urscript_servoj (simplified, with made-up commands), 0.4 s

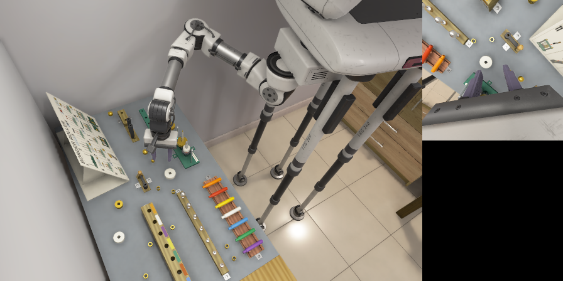R joints 55 100 -95 118 -82 74 -9, 678 60 125, 4 13 -99, 95 -33 -1, 45. Torso joints 587. Base. Camera 761 652 1056, -25 -54 -81, -95 29 10
servoj([0.9531, 1.7411, -1.6533, 2.0613, -1.4286, 1.2851, -0.1519])
rq_move(150)
set_torso([0.587])
set_base([0.000, 0.000, 0.0000])

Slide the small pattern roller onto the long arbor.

servoj([0.8280, 1.7036, -1.7013, 1.9113, -1.5170, 1.1973, 0.1306])
set_base([0.000, 0.000, -0.0001])
